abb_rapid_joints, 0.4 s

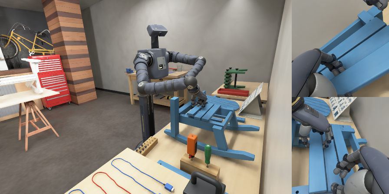R joints 47 40 -34 74 91 -87 -38, 553 -239 306, -30 16 -94, 48 88 0, 16, tips 15 31 125, 24 62 126, 6 63 125, -10 40 66, -22 39 59. L joints 81 2 -112 91 39 -75 108, 514 -86 235, 4 -2 -100, -100 -2 -4, 41, tips 16 -18 124, 24 -74 126, 6 -74 125, -10 -42 56, -22 -41 51. Torso joints 800. Base. Camera 915 -1109 664, -65 70 -30, 75 66 -7
T_ROB_R: MoveAbsJ [46.9,39.6,-33.8,73.8,90.6,-87.3,-37.7], vmax, fine, tool0;
T_ROB_R: g_MoveTo 16.1;
T_ROB_R: Set_thumb [15.4,31.4,124.7];
T_ROB_R: Set_index [23.6,62.1,125.6];
T_ROB_R: Set_middle [6.3,62.9,125.0];
T_ROB_R: Set_ring [-9.8,40.3,65.8];
T_ROB_R: Set_little [-21.6,39.0,59.5];
T_ROB_L: MoveAbsJ [81.2,1.9,-111.7,91.1,39.4,-75.3,107.7], vmax, fine, tool0;
T_ROB_L: g_MoveTo 40.6;
T_ROB_L: Set_thumb [15.6,-18.0,124.4];
T_ROB_L: Set_index [23.8,-73.5,125.6];
T_ROB_L: Set_middle [6.4,-73.7,125.2];
T_ROB_L: Set_ring [-10.1,-42.3,56.0];
T_ROB_L: Set_little [-21.8,-41.4,50.7];
Set_torso [800.4];
Set_base [0.0,0.0,0.0];

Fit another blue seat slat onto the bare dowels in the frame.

T_ROB_R: g_MoveTo 16.2;
T_ROB_R: Set_thumb [15.3,31.4,124.6];
T_ROB_R: Set_index [23.6,62.2,125.6];
T_ROB_R: Set_middle [6.2,62.9,124.9];
T_ROB_R: Set_little [-21.3,39.1,59.2];
T_ROB_L: MoveAbsJ [80.9,1.8,-111.8,90.9,39.1,-75.2,107.8], vmax, fine, tool0;
T_ROB_L: g_MoveTo 26.0;
T_ROB_L: Set_thumb [16.7,-39.3,119.7];
T_ROB_L: Set_index [22.4,-61.7,123.2];
T_ROB_L: Set_middle [6.0,-62.5,122.0];
T_ROB_L: Set_ring [-10.2,-42.5,55.8];
T_ROB_L: Set_little [-21.5,-41.4,50.7];
